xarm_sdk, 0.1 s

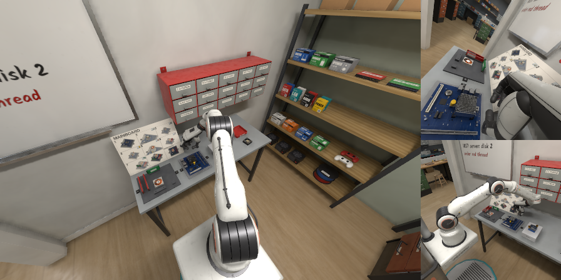R 709 -133 83, -1 12 -99, 34 94 10, 9, tips 24 45 154, 25 88 156, 9 62 106, -14 57 94, -30 56 85. Base. Camera 13 112 881, 61 -37 -70, -52 -85 0
arm.set_servo_cartesian([709.3, -133.4, 82.9, 174.0, -2.9, 160.6])
arm.set_gripper_position(55)
arm.move_thumb(24.1, 44.8, 154.3)
arm.move_index(24.8, 88.2, 156.3)
arm.move_middle(8.5, 61.6, 105.5)
arm.move_ring(-14.2, 56.7, 94.1)
arm.move_little(-30.2, 55.5, 84.5)
base.move(0.0, 0.0, 0.0)

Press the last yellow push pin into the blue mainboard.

arm.set_servo_cartesian([715.1, -139.5, 85.0, 172.6, -5.8, 153.7])
arm.move_thumb(24.2, 44.9, 154.3)
arm.move_index(24.4, 88.2, 156.3)
arm.move_middle(8.4, 61.6, 105.7)
arm.move_ring(-14.3, 56.8, 94.1)
arm.move_little(-29.8, 55.5, 84.6)
base.move(0.0, -0.1, 0.0)
